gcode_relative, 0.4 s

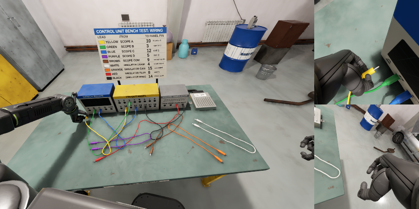R 383 -488 187, 2 5 -100, 87 -50 0, 13, tips 14 21 90, 14 58 92, 6 36 62, -8 34 55, -18 33 50. L 482 531 33, 36 -48 -80, 23 -78 58, 0, tips 15 -29 90, 16 -46 92, 6 -37 53, -9 -36 47, -19 -35 42. Base. Head 10 46. Camera 132 14 604, 68 12 -72, 17 -98 0

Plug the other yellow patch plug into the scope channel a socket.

T2 G91 G1 X14.0 Y4.0 Z0.3 A-0.2 B0.2 C0.3 S0.2
